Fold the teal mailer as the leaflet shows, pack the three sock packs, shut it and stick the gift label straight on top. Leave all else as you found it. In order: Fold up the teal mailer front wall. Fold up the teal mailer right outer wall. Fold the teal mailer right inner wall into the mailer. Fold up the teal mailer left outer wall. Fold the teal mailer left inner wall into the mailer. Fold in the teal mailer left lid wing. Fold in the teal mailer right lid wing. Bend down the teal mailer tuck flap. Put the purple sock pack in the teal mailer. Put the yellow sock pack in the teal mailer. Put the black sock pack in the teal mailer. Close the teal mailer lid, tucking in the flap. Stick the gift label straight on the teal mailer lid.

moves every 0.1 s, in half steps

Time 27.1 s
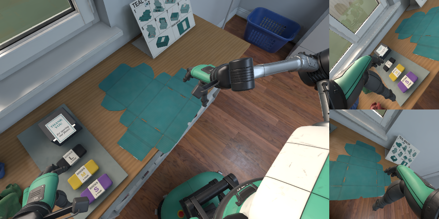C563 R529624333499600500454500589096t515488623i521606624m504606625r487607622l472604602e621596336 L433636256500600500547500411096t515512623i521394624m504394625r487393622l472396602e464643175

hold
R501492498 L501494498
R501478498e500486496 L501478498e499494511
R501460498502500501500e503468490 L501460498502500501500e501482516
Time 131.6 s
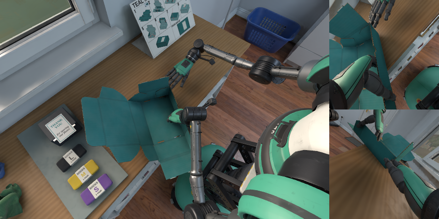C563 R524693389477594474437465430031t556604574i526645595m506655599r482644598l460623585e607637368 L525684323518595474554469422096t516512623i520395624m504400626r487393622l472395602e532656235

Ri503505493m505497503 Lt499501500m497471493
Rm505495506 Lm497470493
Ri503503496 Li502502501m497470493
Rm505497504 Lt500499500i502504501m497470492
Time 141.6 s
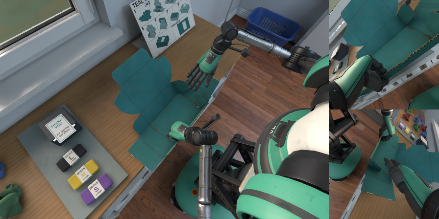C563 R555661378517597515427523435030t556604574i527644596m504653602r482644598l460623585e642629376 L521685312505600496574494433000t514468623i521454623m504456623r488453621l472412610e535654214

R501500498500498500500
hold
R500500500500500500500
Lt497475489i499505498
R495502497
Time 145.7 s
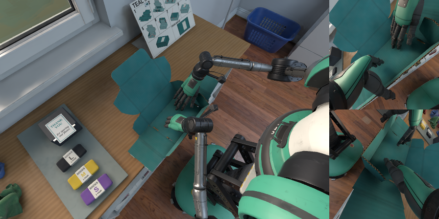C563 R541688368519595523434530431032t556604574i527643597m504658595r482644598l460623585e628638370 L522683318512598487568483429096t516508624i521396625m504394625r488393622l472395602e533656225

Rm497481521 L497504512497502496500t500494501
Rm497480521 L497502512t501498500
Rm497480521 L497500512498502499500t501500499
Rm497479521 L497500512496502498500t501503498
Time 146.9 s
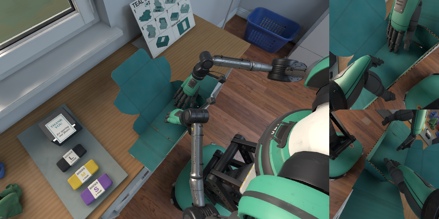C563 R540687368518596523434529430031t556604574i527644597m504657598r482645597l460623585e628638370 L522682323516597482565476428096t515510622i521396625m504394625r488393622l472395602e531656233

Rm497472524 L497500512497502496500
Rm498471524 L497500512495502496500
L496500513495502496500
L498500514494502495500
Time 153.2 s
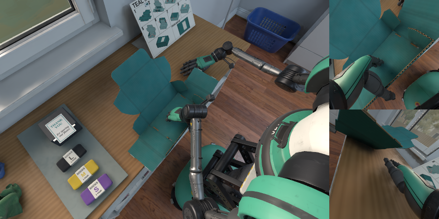C563 R549699407470595490409468472030t556604574i527644597m504653602r482645597l460623585e639644362 L524684326519596477562470427096t516509623i521396625m504396625r488393622l472395602e532656238

R430520415500504504500
R449512440 Lm504479496
R475506475499500502500
hold
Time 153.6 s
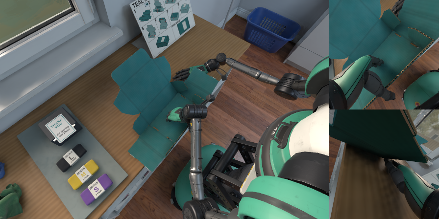C563 R540701394468594491409466474030t556604574i527644597m504653602r482645597l460623585e638648356 L524684325519596477562470427096t516509623i521396625m504396625r488393622l472395602e532656238

R498504504 Lm504479496
hold
Lt499498500
Lm504478495
hold
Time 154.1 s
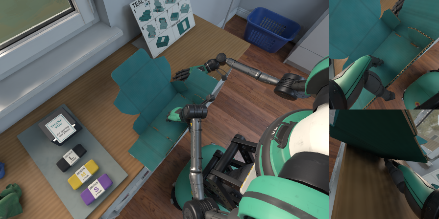C563 R540701394467594491410466474030t556604574i527644597m504653602r482645597l460623585e638648356 L524684325519596477562470427096t515508623i521396625m504396625r488393622l472395602e532656238

hold
hold
hold
hold
hold
Lt500498501
hold
Lt500498501m504479496
hold
hold
hold
hold
hold
hold
hold
hold
Lm504480497
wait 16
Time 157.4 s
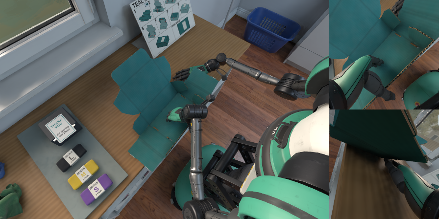C563 R540701394467594491410466474030t556604574i527644597m504653602r482645597l460623585e638648356 L524684325519596477562470427096t515510623i521396625m504395625r488393622l472395602e532656238

R486508493 Lm504481497
R476510482
R474508481498496499500
R477506487500494500500
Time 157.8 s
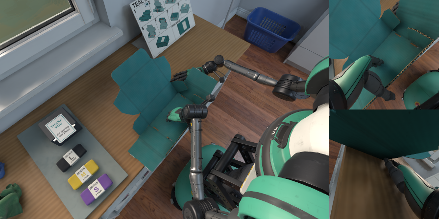C563 R536702391467594490410466472030t556604574i527644597m504653602r482645597l460623585e637649355 L524684325519596477562470427096t515510623i521396625m504395625r488393622l472395602e532656238

R479504492500492500500
R479502492500488500500
R479496497498482499500
R479492501499476497500
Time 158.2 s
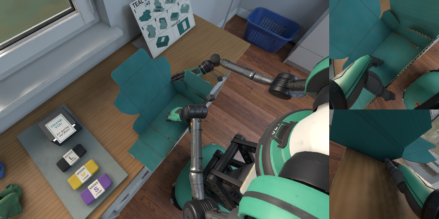C563 R533702389468594486414465464030t555604575i526643598m504653602r482645597l460623585e632648357 L524684326519596477562470427096t515510623i521396625m504395625r488393622l472395602e532656238

R479484503501472498500i500498502
R479478501500470500500t500501499
R478474496500466500500i502500500
R472472493501462498500i504503496
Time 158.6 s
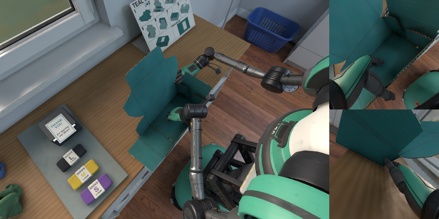C563 R530697389471594480424465445028t556604575i524639602m504653602r482645597l460623585e623645362 L524684326519596477562470428096t515510623i521396625m504396625r488393622l472395602e532656238

R470472492501460498500t501500499
R476474495501462498500t501500499i504503496
R485484499498474499500t500501499i504505493
R491494500i503505493
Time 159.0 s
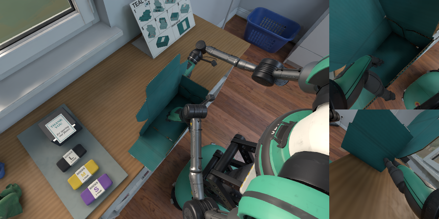C563 R526693387477594474437465430030t557603575i527643597m504653602r482645597l460623585e611639367 L524684326519596477562470427096t515510623i521396625m504396625r488393622l472395602e532656238

hold
R497502501501500498500t500501499i502504494
Rt499501499i502505494
hold
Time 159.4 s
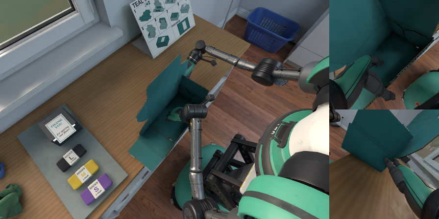C563 R526693387477594474437466430032t557604574i528647591m504653602r482645597l460623585e611639367 L524684326519596477562470427096t515509623i521396625m504396625r488393622l472395602e532656238

Rt497501499i501502498 Lm505480497
Rt498501499
Ri501499502
Rt498501499i501498503
Ri501497504
Ri500495506
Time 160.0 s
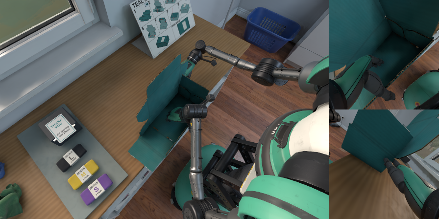C563 R526693387477594474437466430033t557603574i528648591m504653602r482645597l460623585e611639367 L524684326519596477562470427096t515509623i521396625m504396625r488393622l472395602e532656238

Rt499501499i500496505
Rt500501499i500496505
Ri501497504
Rt497502499i501497504
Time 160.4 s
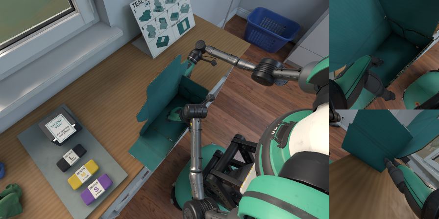C563 R526693387477594474437466430030t557603574i527643597m504653602r482645597l460623585e611639367 L524684326519596477562470428096t515509623i521396625m504396625r488393622l472395602e532656238

hold
hold
R496502503t497502499
hold
Ri500499501
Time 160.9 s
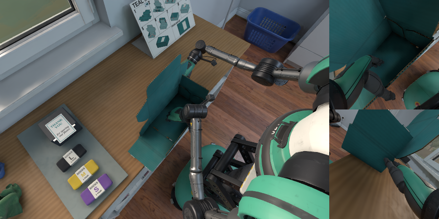C563 R526692387477594474438466430028t556604574i526640600m504653602r482645597l460623585e611639367 L524684326519596477562470428096t515509623i521396625m504396625r488393622l472395602e532656238

Ri500499500
Rt496502499
Ri501501499
R496498503499500497500t497501499i501503497
R499480502493494486500t498501499i501503497
R502462501486490473500i501502497 Lt501498500
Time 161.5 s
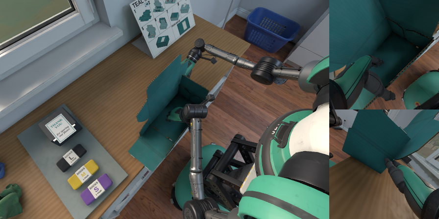C563 R527690387484594471438467429028t554605574i526642598m504653602r482645597l460623585e609637368 L524684326519596477562470428096t515509623i521396625m504395625r488393622l472395602e532656238

R504462497484492473500t498501499i502502497 Lm505480496
R504472495484496477500
R505482494485498480500t498500500i501500500 Lm505479496
R503484490487498481500t501500500 Lt499499501
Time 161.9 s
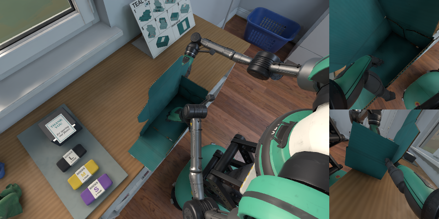C563 R529684385498592462435470430029t553605574i526643596m504653602r482645597l460623585e604633371 L524684326519596477562470428096t517508623i521396625m504395625r488393622l472395602e532656238

R495492482490502484500t501500500
R486500478494504488500t501500500i502500500
R481512475503506493500i503500500 Lm505480497
R479524479512506499500i503500500
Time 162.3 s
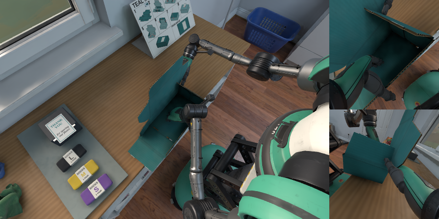C563 R528683381505591458431473433029t555604574i526643597m504653602r482645597l460623585e603633370 L524684326519595477562470428096t516511623i521396625m504395625r488393622l472395602e532656238

R481540489516506503500
R484548497518504504500t498500501
R490540502i501501500 Lt499497500
Ri499500500
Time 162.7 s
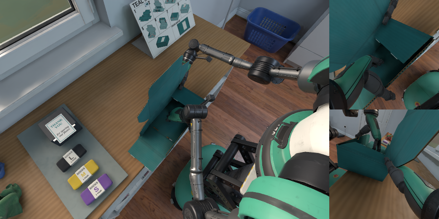C563 R525689380500594466430476433029t557605571i528644596m504653602r482645597l460623585e605636368 L524684325519596477562471427096t516509623i521396625m504395625r488393622l472395602e532656238

hold
Rt497499504
Rt496499504
Rt496499505
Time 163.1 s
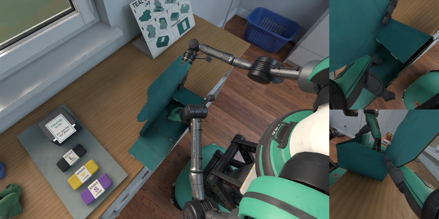C563 R525688380501594466430476433029t558604572i527643597m504653602r482645597l460623585e605636368 L524684325518596477562471428096t515509623i521396625m504395625r488393622l472395602e532656238

R498514504t496499505 Lt499498501m504481497
Rt496499505
Rt494499505
Rt494499505
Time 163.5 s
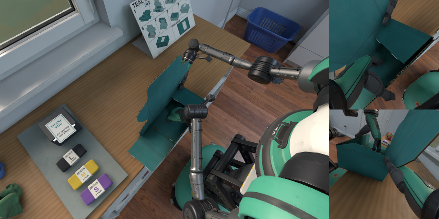C563 R525688380501594466430476433029t557604573i527643597m504653602r482645597l460623585e605636368 L524684325518596477562471428096t515510623i521396625m504395625r488393622l472395602e532656238

Rt493499505
hold
Rt494500505
Lt500498500
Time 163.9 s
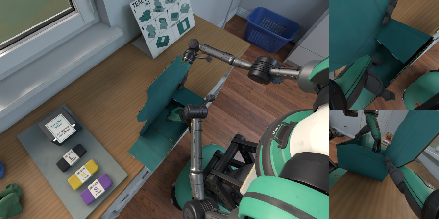C563 R525688380500594466430476433030t557603575i527643597m504653602r482645597l460623585e605636368 L524684325519596477562471428096t515509623i521396625m504395625r488393622l472395602e532656238

Lm504482497
Rt492500504i500500501
Rt493500505
Rt493500504i500500501 Lm504482498
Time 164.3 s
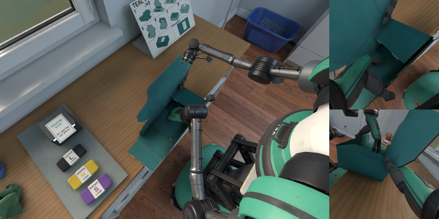C563 R525688380500594466430476433031t557603575i527644597m504653602r482645597l460623585e605636368 L524684325519596477562471427096t516508623i521396625m504395625r488393622l472395602e532656238

Rt493500504
Rt493500504i500498501
Rt492500504i500497503
Ri501498501
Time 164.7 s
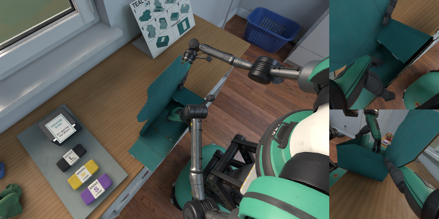C563 R525688380500594466430476433029t556603575i526642599m504653602r482645597l460623585e605636368 L524684325518596477562471427096t516509623i521396625m504395625r488393622l472395602e532656238

Ri501502498 L503532495
R497520505t493501503i501502497 L505528494488502488500
R499522506 L508524493
Rt492501503 L507518495t499500501
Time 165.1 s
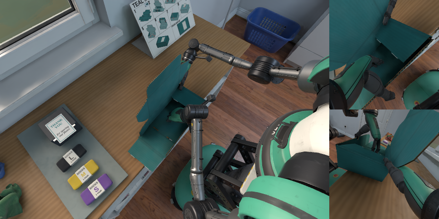C563 R525688380500594466430476433030t558603574i527643596m504653602r482645597l460623585e605636368 L525684325519595477562470428096t515508623i521396625m504390625r488393622l472395602e532656237

Rt493500504 L504512495490502489500t500503501
R500522504 L502508496m504488497
Rt491500505i500500501 L498490499493506492500t500503499m503491497
Rt490500505 L495462502494516495500
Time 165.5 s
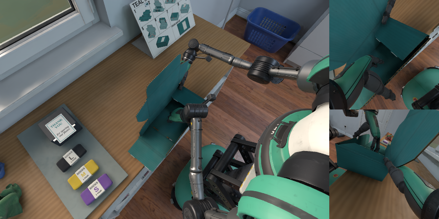C563 R525688380500594466430476433030t558604573i527644596m504653602r482645597l460623585e605636368 L525683324521594474561467428096t515511623i521396625m507381624r488393622l472395602e532656238

Rt489500506 L492444503497524496500t500491501i500506501m498514502r500506500l500504502
Rt489500506 L495448502501532498500t500485502i500511501m497524503r500511500l500508504
Rt489500506 L496460498504536502500t500483501i500511500m497523502r500512500l500508504
Rt488500506 L496468498505536503500t500487500m499513500r500512500
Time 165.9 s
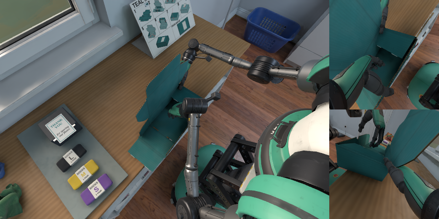C563 R525688380500594466430476433030t557604574i527644597m504653602r482645597l460623585e605636368 L524672323515594471544467417079t515498625i521407627m505401626r488403622l472402606e527654240

L496474498507534503500t500489500i500507499m499510500r500512500l500505503
Rt488501506 L498478499508534502500t500489500i500511500m500512500r500512500l501509503
L500480504508536502500t500495500i500512500m500512500r500512500l501512503
Rt487501505 L503480512510538503500t500497500i500511500m500512500r500505500l500510501
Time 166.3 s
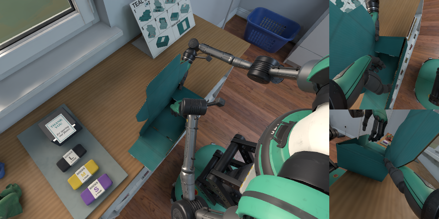C563 R525688380500594466430475433030t556603575i526643597m504653602r482645597l460623585e605636368 L524666323505597474519474405053t515486624i521419625m504416625r488419622l473416611e523652239

Rt489501504 L508482521513536502500t500498500i500505500m500505500r500505500l499507499
L513484533513536500500i500503500m500505500r500503500
Rt490500506 L518488542512536499500t500497500m500504500l500500499
L520490547512538499500t500494499i500505499m500503499l500500499
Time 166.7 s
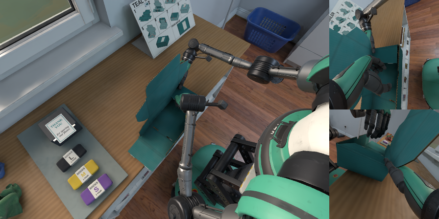C563 R525688380500594465430475433030t556603575i526643597m504653602r482645597l460623585e605636368 L527663330499598482494482402045t515483624i521423625m504423625r488423622l472420609e520650241

Rt489500506 L522496551512538497500t500499500i500501500m500502500l500501500
Rt488501504i501500499 L522502555514538498500l500501500
Rt489501504 L526508561513538495500
Rt489500506 L531512570513538495500i500499500e488484543
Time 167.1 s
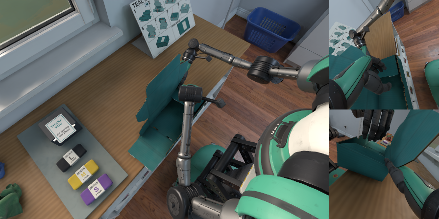C563 R525688380500594465430475433029t555605574i527643597m504653602r482645597l460623585e605636368 L532663342497600492466492406043t515483624i521424625m504424625r488423622l472421609e519649248

Rt491499506i501500500 L536516577513538495500e470470548
Rt490499506i501499501e505500503 L539520581512538494500e474464554
Rt491499506 L531518566510530494500e493476548
Rt490498506 L515512538
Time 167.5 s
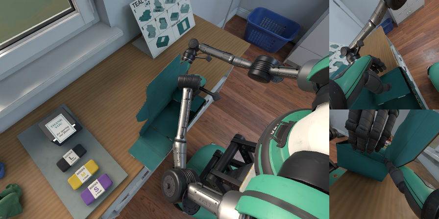C563 R525688380500594465430475433030t555604575i527643597m504653602r482645597l460623585e606636369 L539666357499600499445499416044t515483624i521424625m504424625r488423622l472421609e515643259

Rt491498506i500499501
Rt490499506i500499502
R503522504i500501500
Rt490500505i500501499
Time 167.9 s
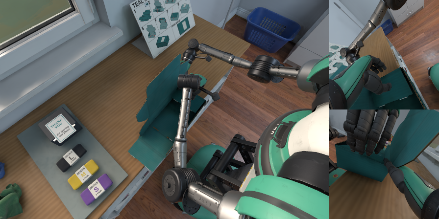C563 R525688380500594465430475433031t556603575i527643597m504653602r482645597l460623585e605636369 L539667357500600500445500416044t515483624i521424625m504424625r488423622l472421609e516643259

hold
L496502505
hold
Rt489501504
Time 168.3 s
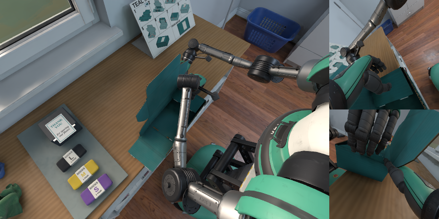C563 R525688380500594466430476433030t556603575i527643597m504653602r482645597l460623585e605636369 L539667357500600500445500416044t515483624i521424625m504424625r488423622l472421609e516643260

L498502504
hold
Rt488501504 L498504504500502500500t500498500i500502500m500502500r500502500l500503500
R502520505 L497522505500504500500t500495500i500505500m500505500r500505500l500505500
R502518505 L495542506500504500500m500505500r500505500l500505500
R501516507t488501504 L495556506498504499500t500495500i500505500m500505500r500505500l500505500
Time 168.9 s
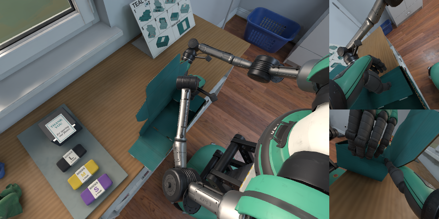C563 R525688380500594466430476433030t555604575i527643597m504653602r482645597l460623585e605636369 L538671358500600500444500417036t515479624i521428625m504428625r488427622l472426609e516643259

Rt487501504 L497556505500504500500t500496500i500505500m500505500r500505500l500505500
Rt488501504 L499554506500504500500t499496500i500505500m500505500r500505500l500505500
R500516504503502499500t488501504 L499550506t499502500i500505500m500505500r500505500l500505500
Rt488501504 L501544507i500505500m500505500r500505500l500505500
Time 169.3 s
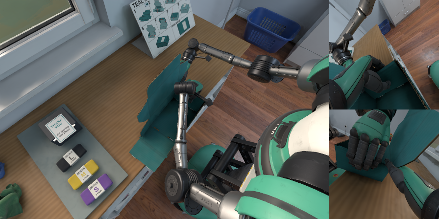C563 R525688380500594466430476433029t552604575i527643597m504653602r482645597l460623585e605635369 L538679359500600500442500419028t515476624i521433625m504433625r488432622l472431609e518644259

Rt490501503 L501540507i500505500m500505500r500505500l500505500
R502510505504502497500t491501503 L500528504i500505500m500506500r500505500l500505500
R504504506 L499514502t501487498i500504499m500502499r500505500l500504500
R504498506t492501503 Lt503473493i500510496m500504497
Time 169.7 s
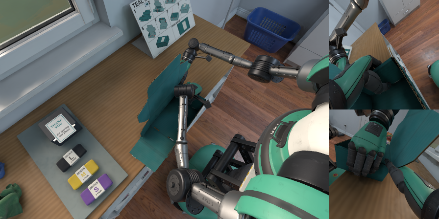C563 R525688380500594467430476433029t553604575i527643597m504653602r482645597l460623585e606636369 L538686360500600500442500419027t515480624i521438626m504438626r488438622l472437609e519645259

R503492508t492501502i500499501 Lt504463487i499515494m500507496r500505498
Rt493501501 Li499515494r500507498l501502500
Rt492502501 Lt504467488i499518494m501510497r501507497l501503499
Rt495501500i500501500 Lt504469488i500518493m501511496l501504499
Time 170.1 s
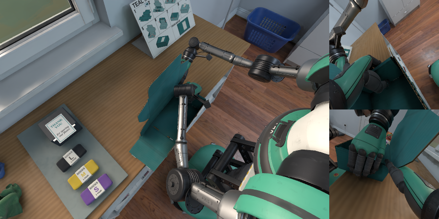C563 R525687381501594467429477433029t551604576i527642597m504653602r482645597l460623585e607636369 L538686360500600500441500419018t514471623i520438625m504438625r487438622l472438609e519645259

R501498503t496501500i500501500 Lt504471489i499520493m501512496r501507497
Lt504471489m500511496
Rt496501500
Ri501498502 Li500516494m500509497r500504499
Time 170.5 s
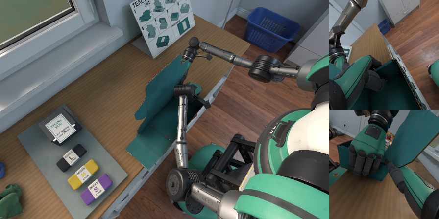C563 R525687381501594467429477433029t551605575i526644596m504653602r482645597l460623585e607636369 L538686360500600500441500419004t514463622i519445624m504443624r488442620l473441609e519645259

Ri502498502 Lt505476489i501517493m500510496
hold
Ri502500499 Lt505474489i499517493m501511496r501505499
Rt497501500
